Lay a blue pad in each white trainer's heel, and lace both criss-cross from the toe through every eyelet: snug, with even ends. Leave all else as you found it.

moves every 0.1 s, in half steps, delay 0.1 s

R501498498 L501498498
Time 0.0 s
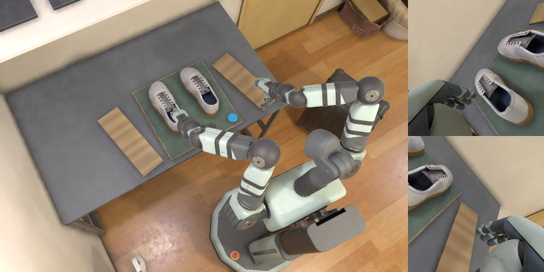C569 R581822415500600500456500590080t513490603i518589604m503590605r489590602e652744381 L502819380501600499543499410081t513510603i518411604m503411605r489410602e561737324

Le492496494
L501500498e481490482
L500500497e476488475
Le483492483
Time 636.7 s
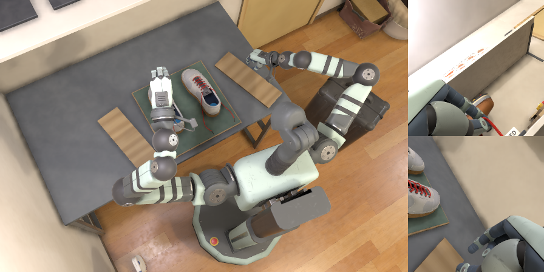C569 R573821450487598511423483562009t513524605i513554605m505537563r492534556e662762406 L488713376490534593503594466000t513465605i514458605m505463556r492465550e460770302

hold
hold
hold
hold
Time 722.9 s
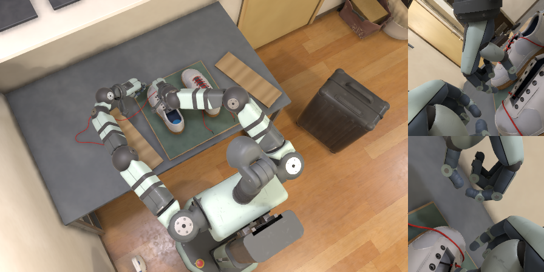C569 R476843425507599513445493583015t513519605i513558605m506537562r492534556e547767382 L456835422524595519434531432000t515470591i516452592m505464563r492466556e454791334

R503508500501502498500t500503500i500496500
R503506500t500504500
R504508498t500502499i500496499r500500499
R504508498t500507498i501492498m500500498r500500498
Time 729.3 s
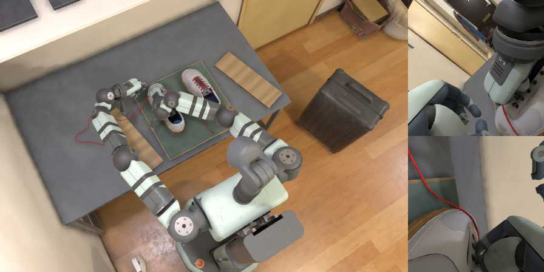C569 R477855426535585539436491576000t511535605i514543606m505536561r491534555e545813386 L456835422524595519434531432000t515470591i516452592m505464563r492466556e454791334

R504502498495500503500m500500497
R504500498492498506500r500500498
R504498498484494513500m500500497r500500498
R504494495478492518500r500500498
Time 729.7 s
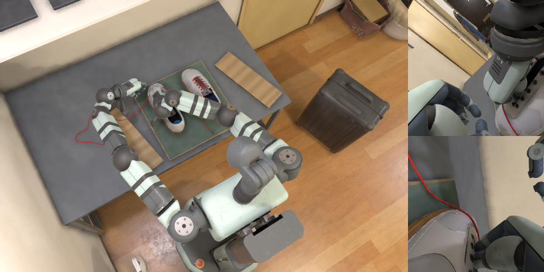C569 R477855426532588536436492576000t511536605i514543606m505537558r492534552e546813387 L456835422524595519434531432000t515470591i516452592m505464563r492466556e454791334

R504492495474490522500m500500497r500500498
R504490495475490524500t502508497i501492497r500501498
R504490498474490525500t502508498
R504490498474490525500m500499500r500501500
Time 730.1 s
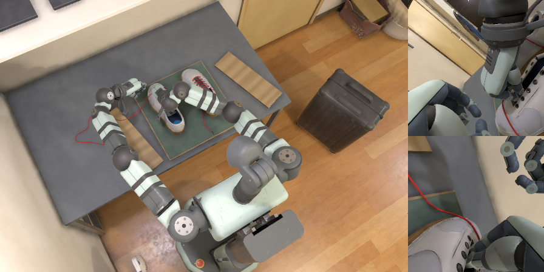C569 R477853425515596522431494573000t511536605i514543605m505537556r491535550e552815391 L456835422524595519434531432000t515470591i516452592m505464563r492466556e454791334

R504490498476490526500i501493498m500500501
R504490498477490528500r500500501e548508527
R504492498479492529500m500500501e551506526
R504490498480492530500e552506525
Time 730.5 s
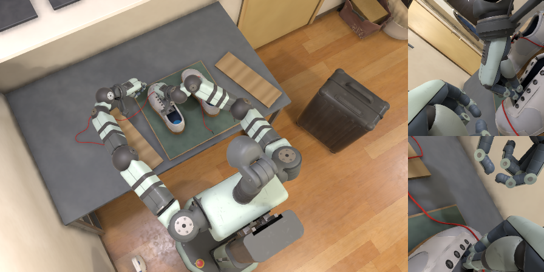C569 R476852425495600505427493568000t510535606i514543605m505537556r491535550e561818396 L456835422524595519434531432000t515470591i516452592m505464563r492466556e454791334

R503492497482492532500e552512519
R501490498483494533500e551514516
R501490496483498533500e549516512
R499490494485500534500e549518510
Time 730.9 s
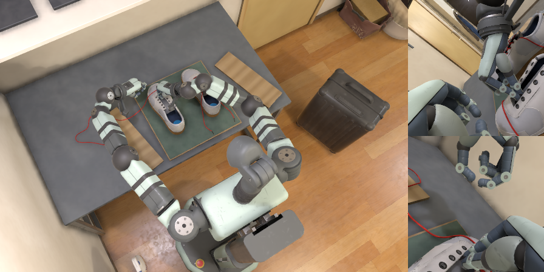C569 R476850424473596492427485566000t510535606i514543605m505537556r492535550e572820400 L457835422524595519434531432000t515470591i516452592m505464563r492466556e454791334

R499488494488500534500e547518505
R501490496487500531500e541516503
R501492496491502524500e530510501
R500496497494502516500e517506501
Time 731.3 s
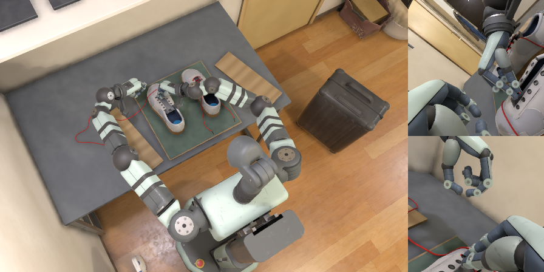C569 R475848423452586484432475568000t510535606i514543605m505537556r492535550e582823402 L457835422524595519434531432000t515470591i516452592m505464563r492466556e454791334

R500496497
hold
hold
hold
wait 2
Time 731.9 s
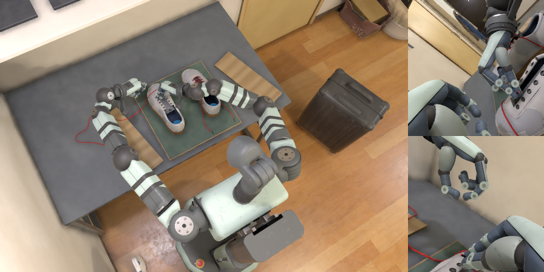C569 R474847423448584483433472569000t510535606i514543605m505537556r492535550e585824402 L457835422524595519434531432000t515470591i516452592m505464563r492466556e454791334

R500500497
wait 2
R501498498
hold
Lt500502500i499498500
R501494498497502503500 L498502490499498502500t500505500i499495500
R503490500494504508500 L491506482497496503500t500509501i499492500
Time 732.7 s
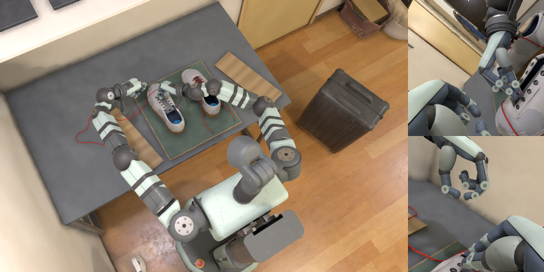C569 R474848423448584483433472569000t510535606i514543605m505537556r492535550e585824402 L457835422524595519434531432000t515470591i516451592m505464563r492466556e454791334

R505482504487510513500 L483512470496490502500t500507501
R506476505483514517500 L473520460495486503500t500504500
R508472506481518520500 L464526449493484505500
R508472506479518522500e518506500 L458530444492482506500
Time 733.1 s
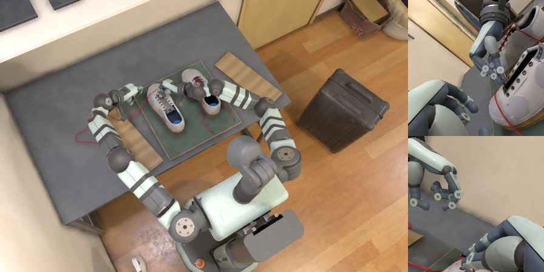C569 R474844424440577480440473575000t510535606i514543605m505537556r492535550e587826402 L452838418521596518438527427011t515478591i515444592m505464563r492466556e451784331

R506472508477518522500e516504500 L453532441491478508500
R506468508478518523500e516502500 L455532442489478507500
R508466506478520523500e516502500 L455532442489480507500
R511462506478520523500e514500501 L455532442491480505500
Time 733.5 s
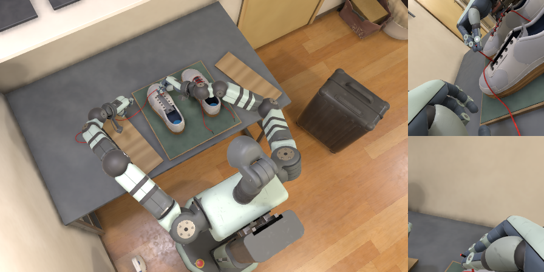C569 R475837425424561478457478587000t510535606i514543605m505537556r492535550e591827401 L442846405514598514449519416012t515478591i515443592m505464563r492466556e450775325

R514456509478518523500e516498503 L452532442492480506500
R517450511478518523500e515492504 L453534443491480508500
R523442513478518523500e518484507 L456532443489480507500
R526434516477520522500e520474511 L455532442489478507500
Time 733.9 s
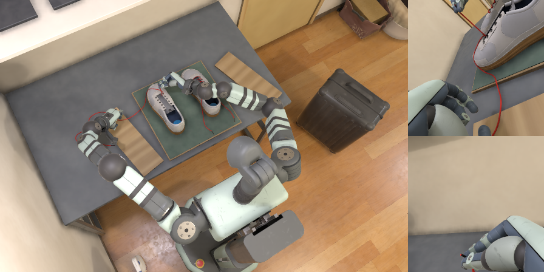C569 R477829427414546480470485594000t510535606i514543605m505537556r492535550e595826402 L432852395508599510460513409012t515478591i515443592m505464563r492466556e448771321

R528430516479518522500e518472510 L455532442491478508500
R525432513481516520500e515468510 L455532445492480506500
R520442511486512514500e508470509 L460528451492482506500
R513452506492506506500 L466524456492486504500
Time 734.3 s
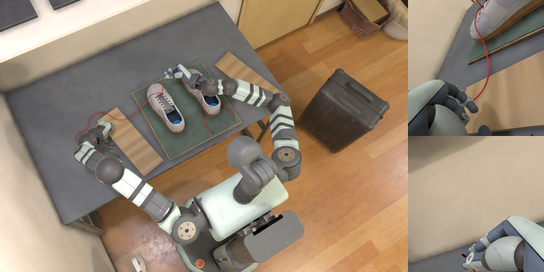C569 R482815431406529486484497599000t510535606i514543605m505537556r492535550e599821404 L422859384503600505474505404012t515478591i515443592m505464563r492466556e446769318

R507460504497502503500 L476516470495490503500
R506470502 L485510480496492502500
R504484498 L496504489
R504494498 L499500494
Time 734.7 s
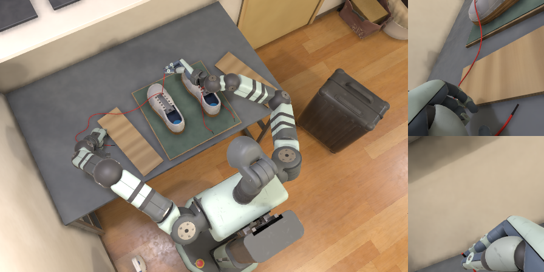C569 R484806432404526487487500599000t510535606i514543605m505537556r492535550e600816405 L416864377501600500483500402012t515478591i515443592m505464563r492466556e445770316

L501498498
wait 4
L503498500
hold
hold
hold
L501514498500498500500t500498500i500501500
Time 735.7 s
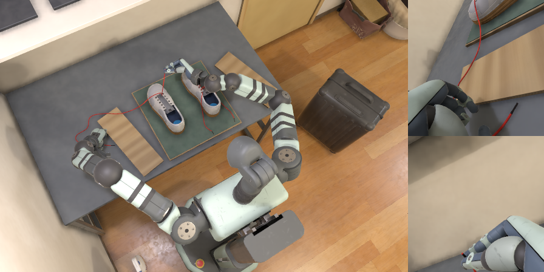C569 R484806432404526487487500599000t510535606i514543605m505537556r492535550e600816405 L416864377500600500483500402012t515478591i515443592m505464563r492466556e445770316

L498530499t500497499i500503499m500500499r500500499
L497542497500496500500t500499500i500501500m500499500
L497544497502496501500t500500499i500501500
L498536496t500497499i500503499m500500499r500500499
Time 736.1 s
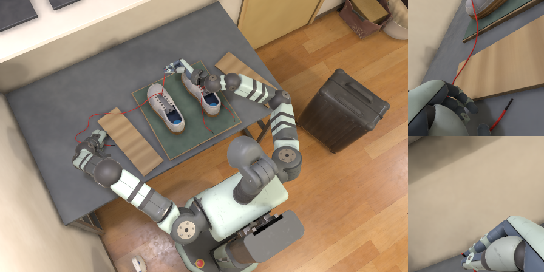C569 R484806432404526487487500599000t510535606i514543605m505537556r492535550e600816405 L416869377501600500484500401009t515476590i515445591m505464562r492466555e444774317

L501524496t500499500i500501500m499500500r500500501
L503510497t500499500i500502500m500501500r500499500
L504504498t500497499i500504499m500500498r500500498
Lt501495498i501505498
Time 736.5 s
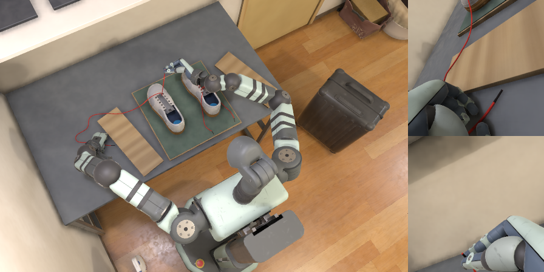C569 R484806432404526487487500599000t510535606i514543605m505537556r492535550e600816405 L415874377500600501485501401007t515474590i515447591m505464562r492466555e443778318

Lm500500497r500500498
L501502498i500503500m500500497r500500498
Lt500498500i500502500r500500498
Lt500498500i500502500m500500497r500500498
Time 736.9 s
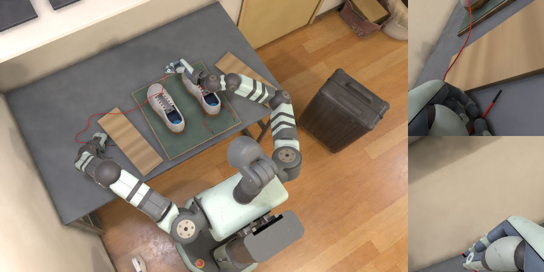C569 R484806432404526487487500599000t510535606i514543605m505537556r492535550e600816405 L415875377500600501485501401000t515470588i516452589m505464559r492466553e443778318

Lt500497500i500503500r500500498
Lm500500497r500500498
Lt500497500i500503501r500500498
Lt500497500m500500498r500499498
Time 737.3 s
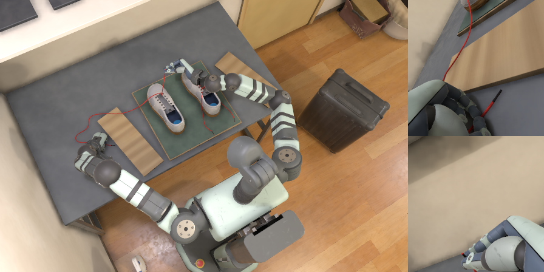C569 R484806432404526487487500599000t510535606i514543605m505537556r492535550e600816405 L415875377500600501485501401000t515467588i516455588m505464555r492466550e443778318

Li500503500m500499498r500499498
Lt500496498i501504499
Lt500495498i501505499m500499499r500499499
L503500497r500499499
L503500497t500494497
Li500505498
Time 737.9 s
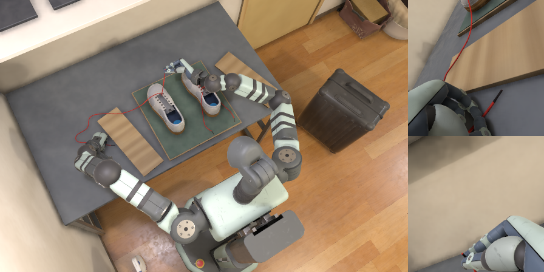C569 R484806432404526487487500599000t510535606i514543605m505537556r492535550e600816405 L415874377500600501485501401000t516467589i517456590m505462553r492464547e443778318

Lt500493497
hold
R502500501 L501500498
R510504510504498498500 L501496498i501506497
R522512521508492496500 L501490498
R539524540514486496500 L502482501
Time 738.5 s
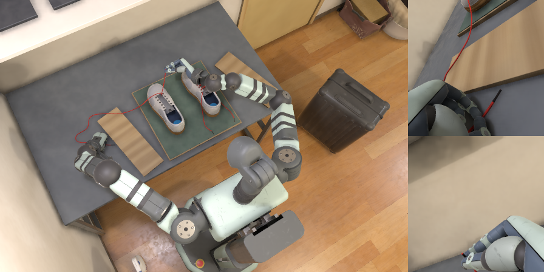C569 R485806433405527487485498599000t510535606i514543605m505537556r492535550e600816405 L415874376500600500485500401000t515466590i516456591m505462553r492464547e443778318

R555534553521480494500 L506476505
R556536554525476492500e539502493 L514474517500498500500
R550536549526474490500e528500495 L520472532503496500500
R541536542526474490500e511498499 L524468543504496498500
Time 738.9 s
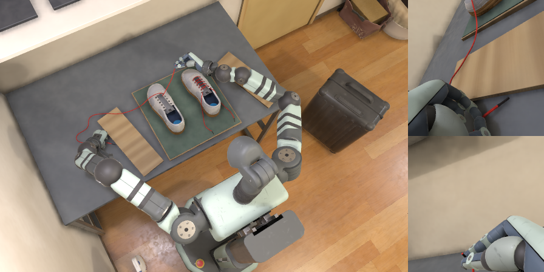C569 R495814443409534477471485594000t510535606i514543605m505537556r492535550e609816404 L417870379500600501486501401000t515466590i516456591m505462553r492464547e444775318

R534532534527474489500 L529466550505496497500
R526528524526474490500 L529464553507496498500
R522522521526474490500 L530464551506496499500i501507497
R517520517526472490500 L530464551506496499500
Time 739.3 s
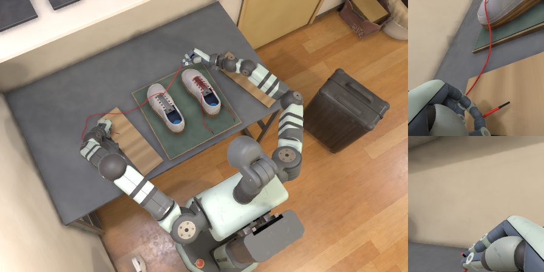C569 R502821450417546469452471583000t510535606i514543605m505537556r492535550e612814404 L423863390502600505489505401000t515466590i516456591m505462553r492464547e448771321

R514516514527472489500 L531462554507494498500t500492496
R511516512527474489500 L529464553505494497500
R508512509527474489500 L530464551505496497500t501491495
R505512507526474490500 L530464551506496499500i502507496
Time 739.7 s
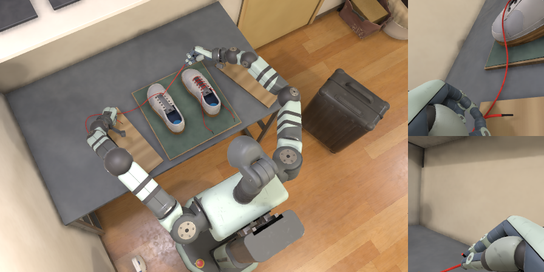C569 R504825453426558464437461567000t510535606i514543605m505537556r492535550e607809406 L428857400503600508493508401000t515466591i516457591m505462552r492464547e452768325

R505510507526474490500 L530464551506496499500
R502510504526474490500 L532464550507496498500
R497508500529474490500 L531468547505494497500
R492508494529474490500 L534472544507494498500
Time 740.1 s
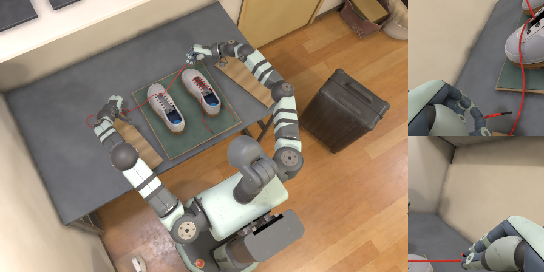C569 R506829455439571464422455543000t510535606i514543605m505537556r492535550e599802408 L436849412504599512496512401000t515466591i516457591m505462552r492464547e457767328

R490508490527474489500 L538476539506496499500
R486508486526476490500 L540480533506496499500
R480506481526474490500 L542484527504496498500
R473508473527474489500 L545490521505496497500
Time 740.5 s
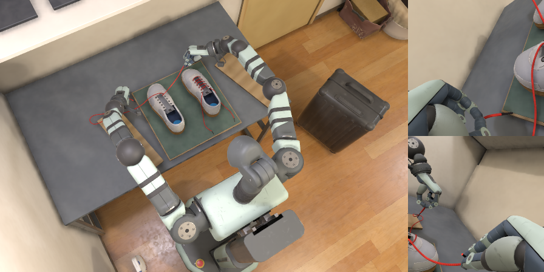C569 R503831454451581469413455519000t510535606i514543605m505537556r492535550e590796408 L443844420505599516500516401000t515466591i516457591m505462552r492464547e461765332

R467506468527474489500 L546494517505496497500
R464506462526474490500 L545498511506496499500
R460504457526474490500 L546500507506496499500
R459506456526476490500 L546502504504496498500
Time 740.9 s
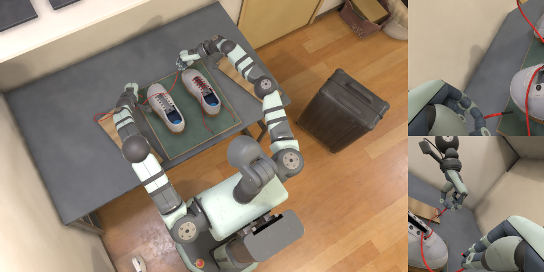C569 R496833448463590477408461493000t510535606i514543605m505537556r492535550e580792406 L453844424506598519503519402000t515466591i516457591m505462552r492464547e466763334

R459504458526476490500 L543502504504496498500
R470504467519482492500 L532502503
R482500478511488496500 L520500501
R493502486
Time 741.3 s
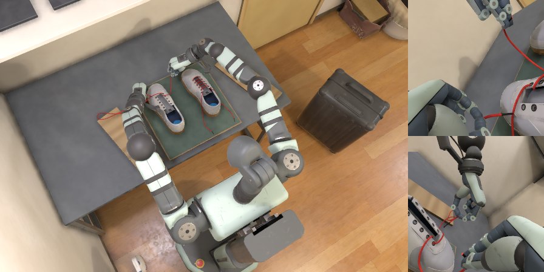C569 R489834442471595487409469474000t510535606i514543605m505537556r492535550e573788404 L460844425506597522505521402000t515466591i516457591m505462552r492464547e470761335

R499500494503498500500 L504498498
hold
hold
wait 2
L500500497
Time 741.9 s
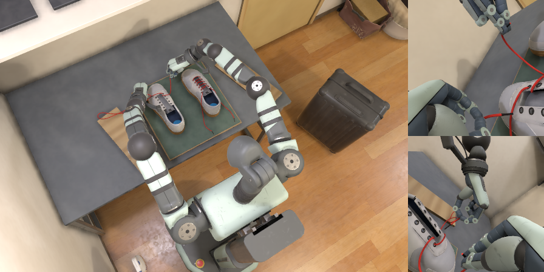C569 R488835441472595488409470472000t510535606i514543605m505537556r492535550e572788403 L461844425506597521505521402000t515466591i516457591m505462552r492464547e471761335

R504498495
hold
L500498497
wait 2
L501498498503502497500
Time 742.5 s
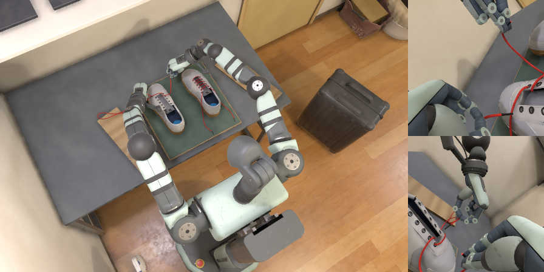C569 R489834441472595488409469472000t510535606i514543605m505537556r492535550e572787404 L461844425506597521505521402000t515466591i516457591m505462552r492464547e470761335

L503498500501506493500
L504498501500512487500
L505496504501518483500
L505498504502518481500
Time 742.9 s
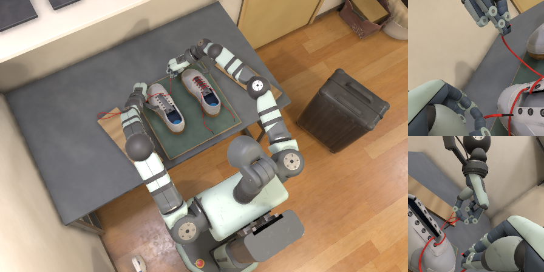C569 R489834441472595488409469472000t510535606i514543605m505537556r492535550e572787404 L462844425512597521502521402000t515466591i516457591m505462552r492464547e468763335

L504500501501516483500
L503504500502510488500
L503508500
L503506500501502498500
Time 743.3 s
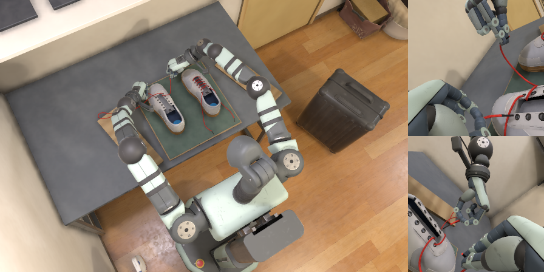C569 R489835441472595488409470472000t510535606i514543605m505537556r492535550e572787404 L462844426525595520494522403000t515466591i516457591m505462552r492464547e462769334

hold
hold
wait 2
L503500497
L501502498
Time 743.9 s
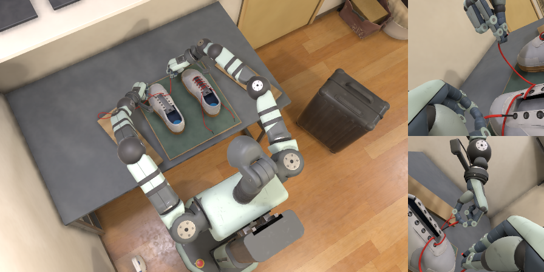C569 R489834441472595488409469472000t510535606i514543605m505537556r492535550e572787404 L463845426526594520493523403000t515466591i516457591m505462552r492464547e462770335

hold
L503500497
L504500498
L504502498
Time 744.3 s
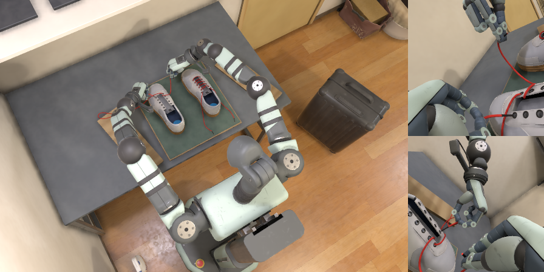C569 R489834441472595488409470472000t510535606i514543605m505537556r492535550e572787404 L463846426526594520493523403000t515466591i516457591m505462552r492464547e461771335

L505504497
L507506495
L508506496
L507506498
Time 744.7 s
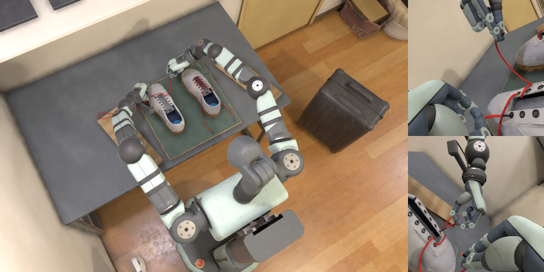C569 R489834441472595488409470472000t510535606i514543605m505537556r492535550e572787404 L464847426526594520493523403000t515466591i516457591m505462552r492464547e462771335

hold
L503500497
hold
hold
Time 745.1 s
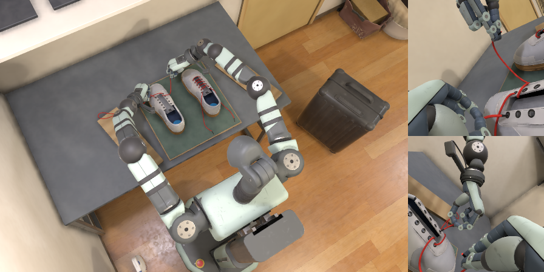C569 R489834441472595488409469472000t510535606i514543605m505537556r492535550e572787404 L464848426526594520493523403000t515466591i516457591m505462552r492464547e462771335

hold
R502500488498506499500 L500500500500500503500
R502500478500512497500 L500504503501502508500
R501498464499520494500 L500510503501504514500
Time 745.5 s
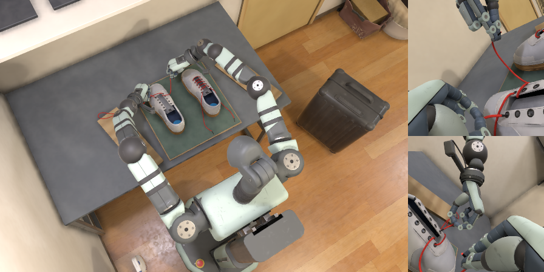C569 R489835440472595488408470473000t510535606i514543605m505537556r492535550e573787404 L464848426525595520493523403000t515466591i516457591m505462552r492464547e462771335

R503498453499528494500e557500513 L500514503503506515500
R502500444499534492500e555506512 L499518502503506515500
R502500442499536492500e543504507 L497518500501506514500
R500500440499536492500i501492497e533500504 L497516500503504513500
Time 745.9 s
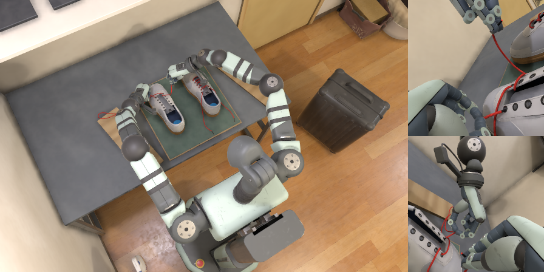C569 R489835432474596492404474491000t510535606i514543605m505537556r492535550e585786406 L464851427517596521487523404000t515466591i516457591m505462552r492464547e464772337

R500498440499536492500t503510497e517496501 L497510500502502510500
R499498442499536492500t503511497i502491497e506494499 L498504499501502506500
R499498442499536492500t503513496i502490496m500500499r500500499 L500502497
R499500442499536492500t503514496
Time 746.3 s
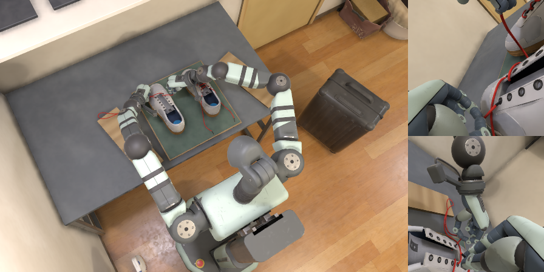C569 R489835421479598497403480516000t511534606i514542605m505537557r492535550e591785407 L463854428511597522483523404000t515466591i516457591m505462552r492464547e466773339

R499502442499536492500i501489496m500500498r500501498
R499514448501534493500t502512496i501489496
R500528453501530493500t502511497i501490496
R500542472499518494500t503510497i502492497m500500501r500499501
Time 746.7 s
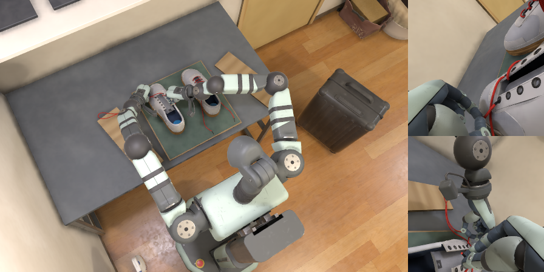C569 R488836409484599501410485540000t510535606i514543605m505537555r491536548e586782406 L463854428510597522483523404000t515466591i516457591m505462552r492464547e466773339

R501548486
R505544494m500500502r500499502 L501498498
R506532492
R506522492e502524504 L505496497
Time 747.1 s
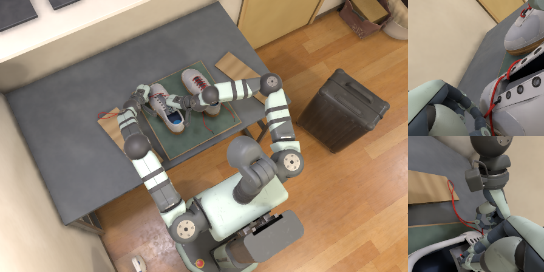C569 R488844406487599502413487548000t511534606i515542605m505537556r492535549e582784406 L463854428511597522483523404000t515466591i516457591m505462552r492464547e466774339

R506520492 L508496496
R504512495 L511498496
L512498495
L512496495
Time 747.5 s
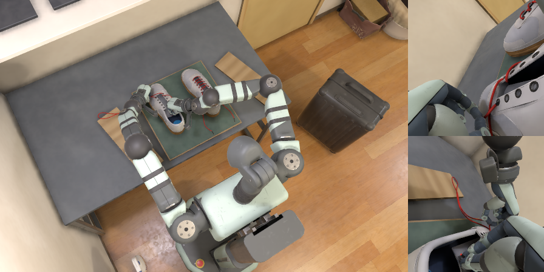C569 R489849404487599502413487548000t511534606i515542605m505537557r492535550e583788406 L464854428511597522483523404000t515466591i516457591m505462552r492464547e466773339

L511496496
hold
R501496498
R499488502 L501498498
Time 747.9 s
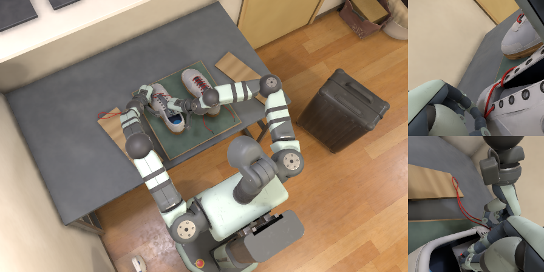C569 R489849404487599502413487548000t511534606i515542605m505537557r492535550e583788406 L466854427510597522483523404000t515466591i516457591m505462552r492464547e467772339

R496476505
R496464505
R496456507
R499446514500492503500
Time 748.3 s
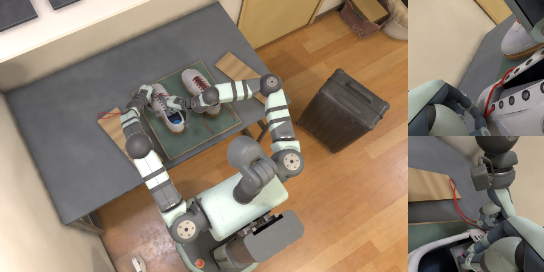C569 R489845405487599502413487547000t511534606i515542605m505537557r492535550e583785406 L466854427511597522483523404000t515466591i516457591m505462552r492464547e467772339

R501444524501484506500
R502458538502474507500
R502480551501466508500
R503496557501462508500
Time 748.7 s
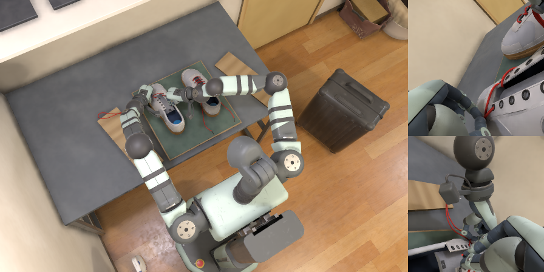C569 R488835411484599501409484538000t511534606i515542605m505537557r492535550e587781406 L466854427511597522483523404000t515466591i516457591m505462552r492464547e467772339

R501498558501462508500
R503498557501462508500
R501498555502462510500
R501498555502460510500
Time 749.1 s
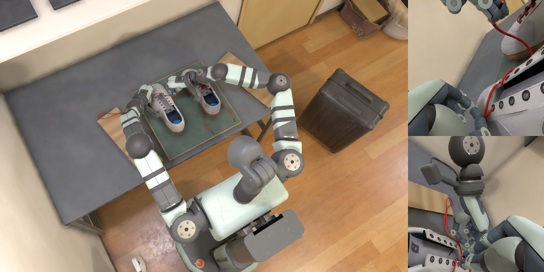C569 R489835423478598496403479512000t511534606i515542605m505537557r492535550e590785407 L466854427510597521483523404000t515466591i516457591m505462552r492464547e467772339

R501500555501460508500t502512497i500492497
R501500552501462508500t502513497i500491497
R500498550501466508500t502514496m500500499r500500499
R501496537501474508500t503514496i502490496
